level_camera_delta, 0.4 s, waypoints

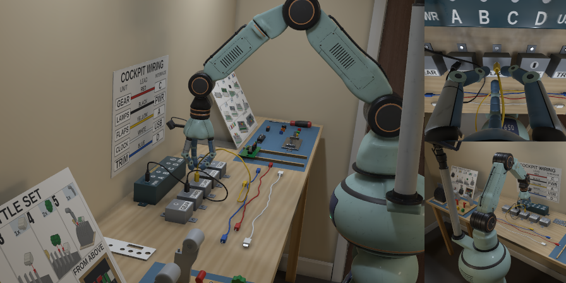R -9 539 1549, 0 100 0, 70 0 71, 23, tips 0 -19 147, 17 10 147, -17 9 147. Base. Camera 636, 2 29 96, 100 -7 0

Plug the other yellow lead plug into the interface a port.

R486472484503482499501t500500500i501500500m500500500 B500500500
